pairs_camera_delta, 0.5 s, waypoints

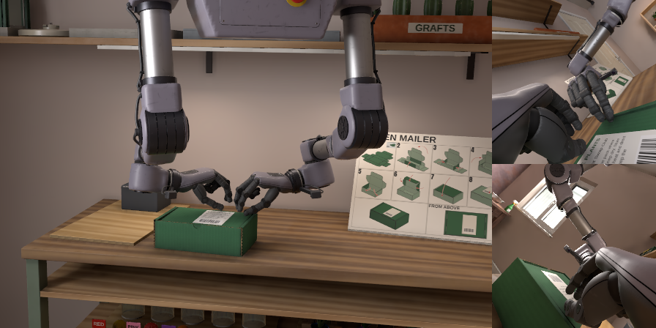R -3 117 1646, -65 76 1, -71 -60 -37, 8, tips 15 38 123, 22 61 126, 5 61 125, -11 40 66, -27 37 59. L -59 98 1678, 59 69 42, -68 71 -21, 13, tips 15 -33 124, 22 -61 126, 5 -60 125, -11 -40 66, -27 -38 59. Base. Camera 495, 2 -98 -18

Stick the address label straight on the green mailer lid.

R: position x=-2 y=+6 z=-2 rotation rx=-0.3 ry=-0.1 rz=+0.0 grip=+13 thumb thumb_x=+2 thumb_y=-14 thumb_z=+3 index index_x=+0 index_y=+0 index_z=+0 middle middle_x=+0 middle_y=+0 middle_z=+0 ring ring_x=+0 ring_y=+0 ring_z=+0 little little_x=+0 little_y=+0 little_z=+0 | L: position x=-19 y=+25 z=-58 rotation rx=+0.0 ry=-0.2 rz=+0.2 grip=+1 thumb thumb_x=-1 thumb_y=+2 thumb_z=+0 index index_x=+0 index_y=-1 index_z=+0 middle middle_x=+0 middle_y=-1 middle_z=+0 ring ring_x=+0 ring_y=+0 ring_z=+0 little little_x=+0 little_y=+0 little_z=+0 | base forward=+0 left=+0 turn_left=+0.0
